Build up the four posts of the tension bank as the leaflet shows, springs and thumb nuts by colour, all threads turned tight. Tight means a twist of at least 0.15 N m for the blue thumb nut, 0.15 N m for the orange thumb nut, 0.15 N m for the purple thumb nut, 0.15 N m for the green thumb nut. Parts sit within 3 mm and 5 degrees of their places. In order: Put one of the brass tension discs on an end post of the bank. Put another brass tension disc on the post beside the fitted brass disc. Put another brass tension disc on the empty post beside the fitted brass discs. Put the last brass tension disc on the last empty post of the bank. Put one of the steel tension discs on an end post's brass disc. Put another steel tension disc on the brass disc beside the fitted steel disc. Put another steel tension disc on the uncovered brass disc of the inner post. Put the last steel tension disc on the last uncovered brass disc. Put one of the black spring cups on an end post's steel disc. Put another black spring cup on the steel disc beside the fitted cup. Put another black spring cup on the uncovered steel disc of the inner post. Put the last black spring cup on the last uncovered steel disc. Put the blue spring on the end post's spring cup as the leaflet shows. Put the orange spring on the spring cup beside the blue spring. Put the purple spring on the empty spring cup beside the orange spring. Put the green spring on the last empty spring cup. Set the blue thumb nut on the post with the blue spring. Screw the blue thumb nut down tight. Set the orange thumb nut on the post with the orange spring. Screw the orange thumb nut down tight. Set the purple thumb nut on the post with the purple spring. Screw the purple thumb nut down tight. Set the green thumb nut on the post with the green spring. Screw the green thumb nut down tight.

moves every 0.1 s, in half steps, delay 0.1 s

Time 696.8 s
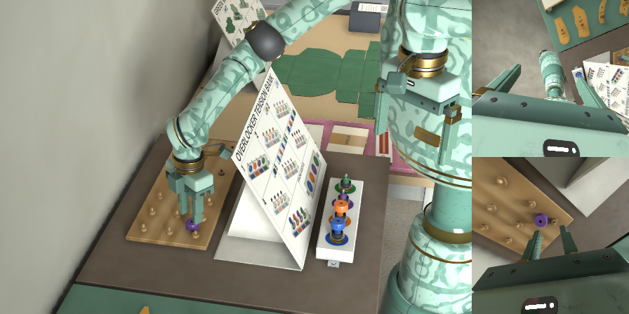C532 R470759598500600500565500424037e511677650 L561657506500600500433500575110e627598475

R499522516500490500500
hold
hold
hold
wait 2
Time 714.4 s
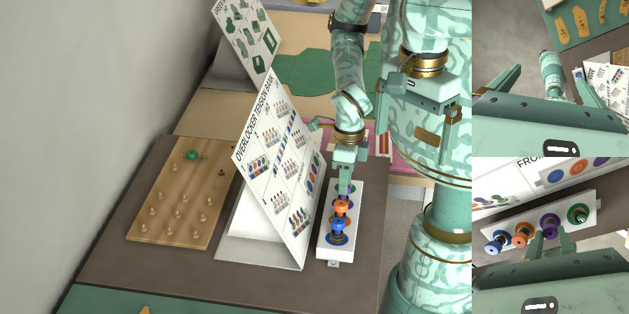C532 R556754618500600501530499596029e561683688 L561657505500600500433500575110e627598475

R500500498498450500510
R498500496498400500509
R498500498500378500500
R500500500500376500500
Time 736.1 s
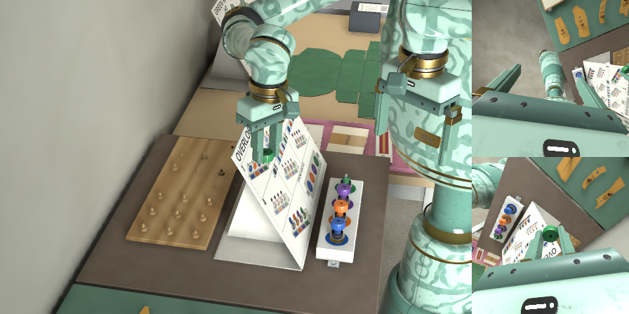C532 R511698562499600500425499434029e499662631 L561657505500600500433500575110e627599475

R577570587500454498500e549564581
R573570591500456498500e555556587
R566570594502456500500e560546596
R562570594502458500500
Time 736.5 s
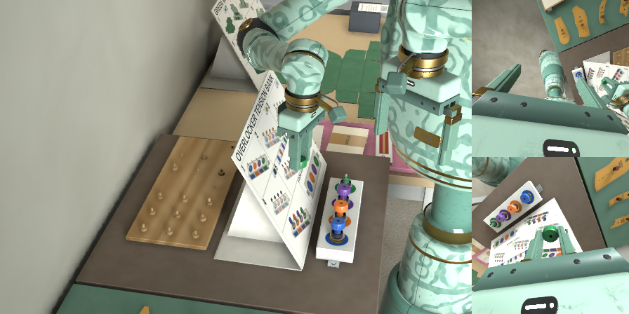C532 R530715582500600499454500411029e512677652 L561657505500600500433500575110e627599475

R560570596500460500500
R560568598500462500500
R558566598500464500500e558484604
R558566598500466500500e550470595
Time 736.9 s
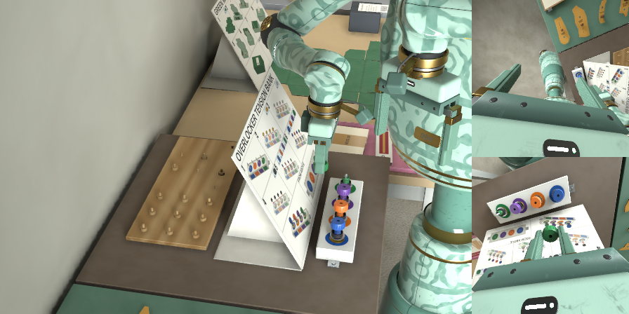C532 R541728600500600500478500403029e522679669 L561657505500600500433500575110e627598475

R556566602500466500500e535454584
R554564601500468500500
R550560595500474500500
R545556585500478500500
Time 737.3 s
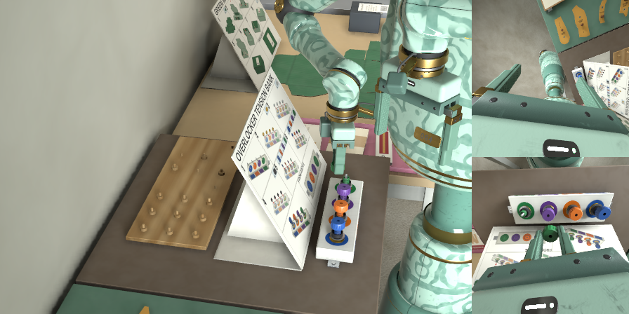C532 R552742620500600500502500400029e530670687 L561657506500600500433500575110e627599475

R530546560500484500500
R518534537500490500500
R507518516
hold
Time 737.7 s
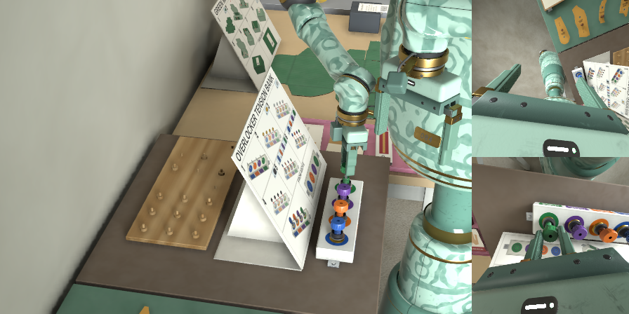C532 R559752634499600500514500401029e531665692 L561657506500600500433500575110e627598475

hold
hold
hold
R496500498
R496502498
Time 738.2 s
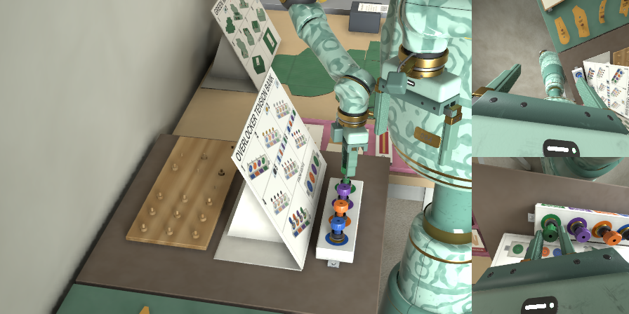C532 R559753634500600500514500401029e532665693 L561657506500600499433500575110e627598475

R498506500
R500508500
R500508500
R500508500
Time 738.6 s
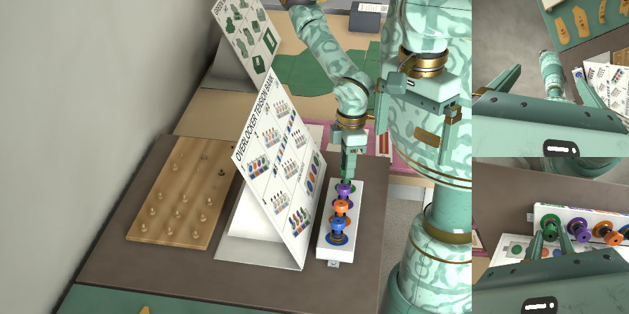C532 R559754634500600500514500401029e532666692 L561657506500600499433500575110e627598475

R500508502
R500506502
hold
hold
R500504500500546500500
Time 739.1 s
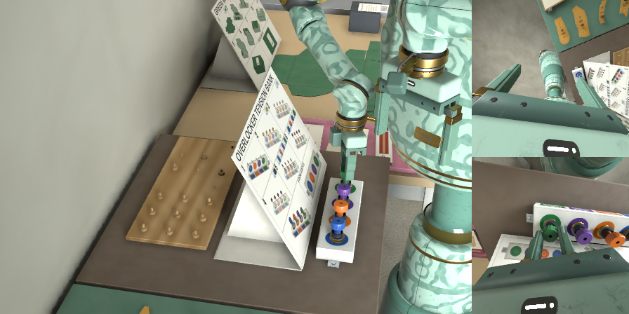C532 R559755634500600500514500401029e532666692 L561657505500600500433500575110e627598475

R500504500500592500500
R500504500500614500500
R500504500500616500500
R500504500500616500500
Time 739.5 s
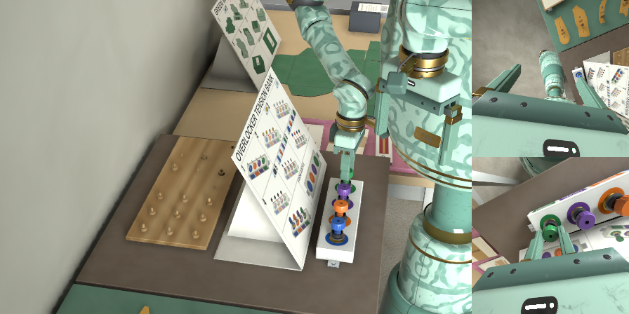C532 R559755634499600500445500416029e538667695 L561657505500600500433500575110e627599475

R500504500500616500500
R500504498500616500500e559508518
R500504498500616500500
R500504498500616500500
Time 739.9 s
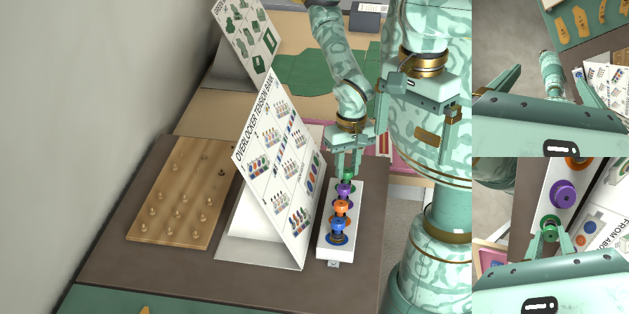C532 R559755634500600500404500473029e546668697 L561657506500600500433500575110e627598475

R500504498498616500500
R498504498498616500500
R498504498500616500500
R498504498500616500500
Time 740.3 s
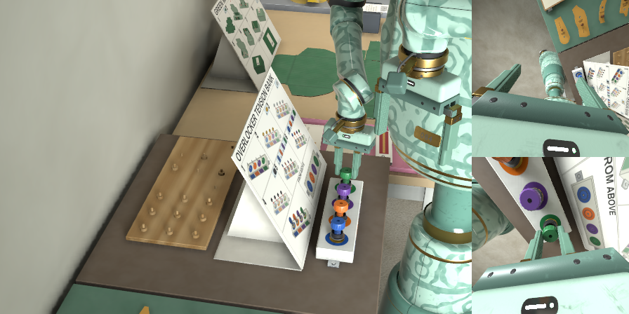C532 R558755634500600500415500553029e561670700 L561657506500600500433500575110e627598475

R498504498500616500500
R498502498500616500500
R498502498500616502500
R498502498500616502500
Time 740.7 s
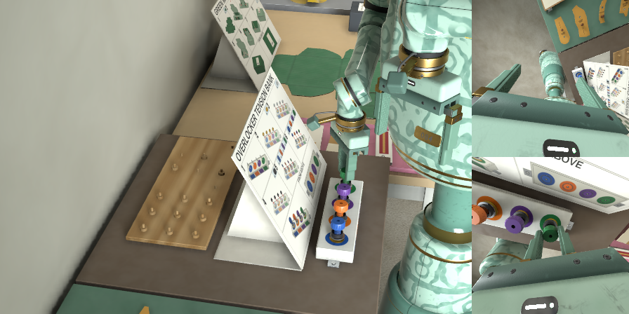C532 R558755634500600500481500598029e583672696 L561657506500600499433500575110e627598475

R498502498500618502500
R498502498500616502500e601512424
R498502498500608502500
R498502496500570500500
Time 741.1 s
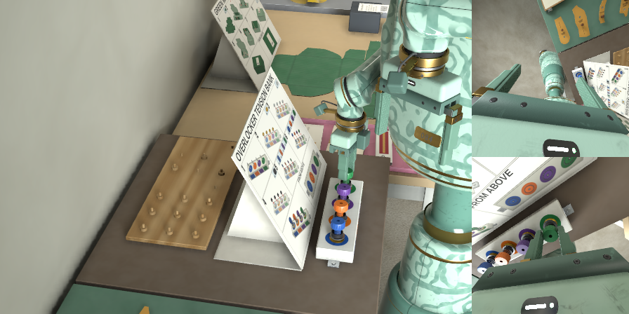C532 R559755635500600500559500581029e606675683 L562657506500600499433500575110e627598475

R498502496500530500500
hold
hold
R500500500
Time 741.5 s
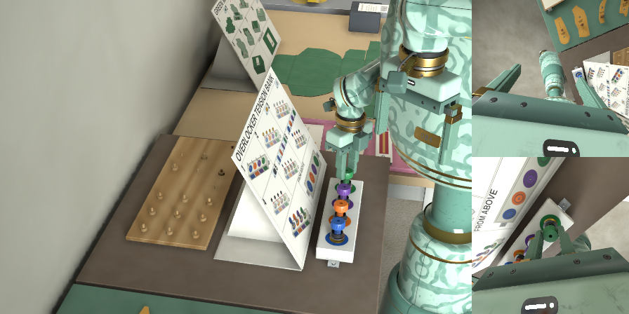C532 R559755635500600501575499566029e613676675 L561657506500600499433500575110e627598475

hold
hold
hold
R498502498500452500510
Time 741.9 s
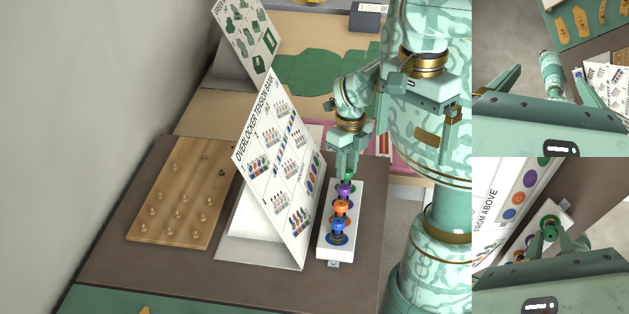C532 R559755635500600500575500566029e613675676 L561657505500600500433500575110e627599475

R498502496498406500509
R498502498498384500500e401492586
R498500500500384500500
R500500500500382500500
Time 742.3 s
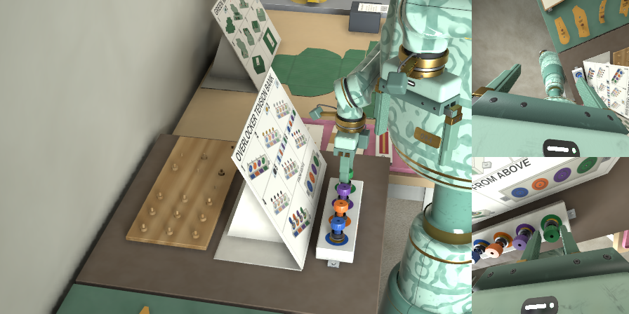C532 R558756634500600500521500598038e601675687 L561657506500600500433500575110e627599475

R502500500500384500500e383486551
R502500500500384500500
R500500500500384498500
R500500500500384498500
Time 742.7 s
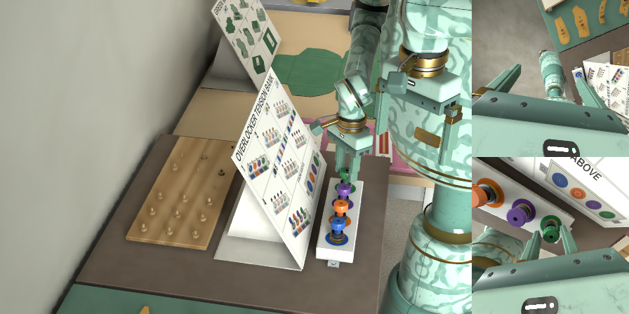C532 R558756634499600500440499580038e577672698 L561657505500600499433500575110e627598475

R502500502500384498500
R502498500500384500500
R502498500500384500500
R502500500500384498500
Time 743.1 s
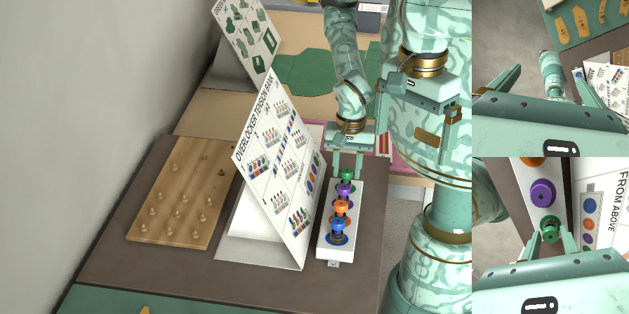C532 R559756634499600500400499498038e552669699 L561657506500600499433500575110e627599475

R500500502500384498500
R500500502500384498500
R502500500500384500500
R502500500500384500500
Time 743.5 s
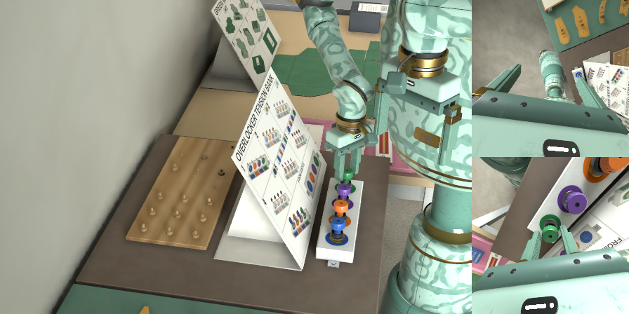C532 R559756634500600500428500431038e542668696 L561657506500600499433500575110e627599475

R502498500500384500500
R500498502500384498500
R500500502500384498500
R500500500500382500500
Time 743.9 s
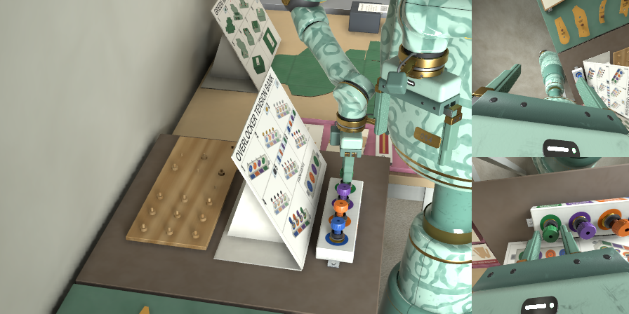C532 R559756634500600500503500400038e533667693 L561657506500600499433500575110e627599475

R500500500500390500500
R500498500500430500500
hold
hold
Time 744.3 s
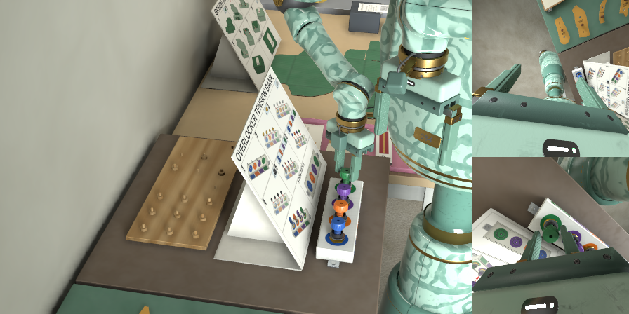C532 R559756634499600500561501421038e528666690 L561657505500600499433500575110e627599475

hold
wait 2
R502500502
hold
hold
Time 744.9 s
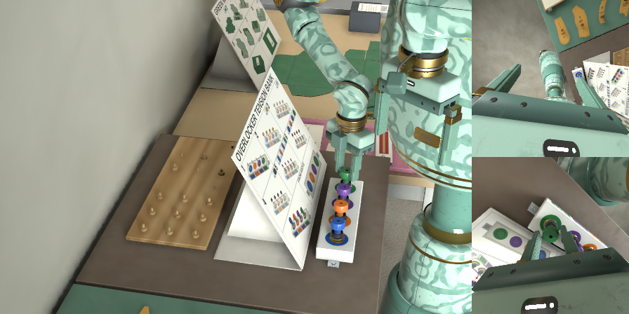C532 R559756635499600500561500421038e528666690 L561657505500600500433500575110e627599475

R500500500
hold
R500500500500506500482
R500500500500546500500
R500500500500590500500
R500500500500614500500
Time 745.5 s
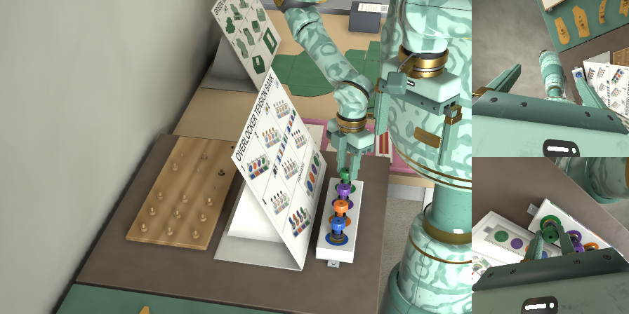C532 R559756634500600500543500410030e530666691 L561657505500600500433500575110e627599475

R500500500500618500500
R500500500500618500500
R498500500500618500500e541504519
R498500502500616500500
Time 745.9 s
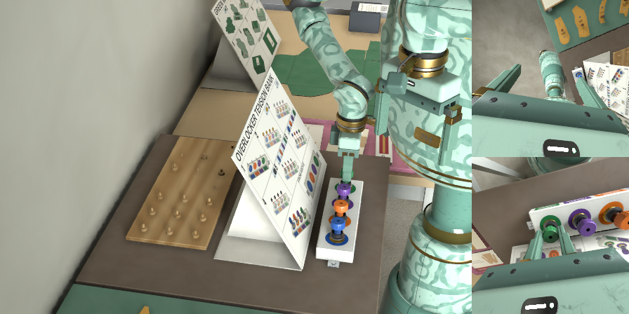C532 R559756634500600500471500404030e535667693 L561657505500600500433500575110e627599475

R498500502500616500500
R498500502500618500500
R498500502500618500500
R500500502500618500500
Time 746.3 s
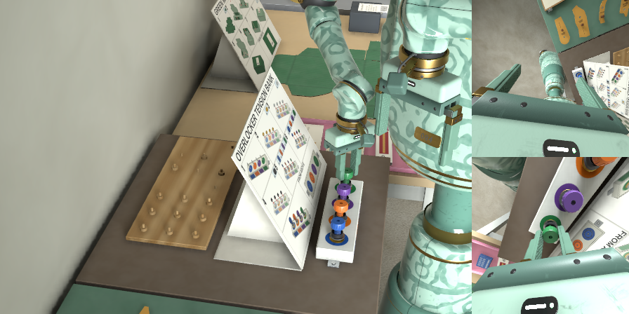C532 R559756634500600500405500469030e548668698 L561657505500600500433500575110e627598475

R500500502500618500500
R500500502500616500500
R500500502500616500500
R500500502500618500500
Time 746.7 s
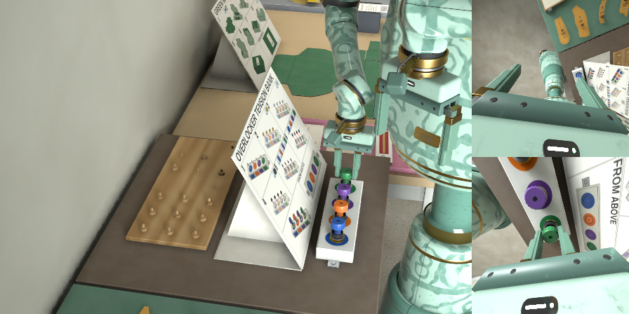C532 R558756634500600500409500541030e559670700 L561657505500600500433500575110e627598475

R500500500500618500500
R500500500500616500500
R500500500500616500500
R500500500500618500500
